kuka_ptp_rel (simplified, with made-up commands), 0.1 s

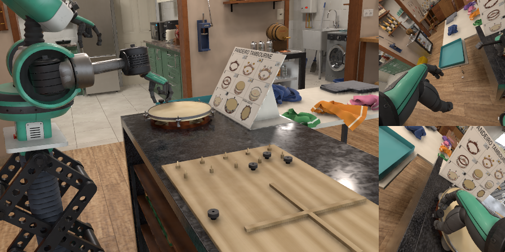R joints 97 -4 -96 73 57 -90 99, 527 123 65, 0 0 -100, 94 -33 0, 37, tips 15 21 125, 24 72 125, 6 72 125, -10 40 64, -22 40 57. L joints 133 99 -73 130 92 -108 43, 307 382 319, 3 -1 -100, -96 -28 -3, 75, tips 15 -2 124, 24 -92 125, 7 -92 125, -10 -40 66, -21 -39 60. Torso joints 279. Base. Camera -96 -1372 444, 43 85 -30, 88 -47 -6

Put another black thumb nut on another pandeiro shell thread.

R: PTP_REL {A1 -1.00, A2 0.12, A3 1.31, A4 0.03, A5 -1.39, A6 -0.87, A7 -0.56}
R: GRIP(36.9)
R: SET_ring({ring_x 0.0, ring_y -0.3, ring_z 1.0})
L: PTP_REL {A1 0.05, A2 -0.11, A3 0.07, A4 -0.10, A5 0.04, A6 -0.10, A7 0.01}
L: GRIP(74.9)
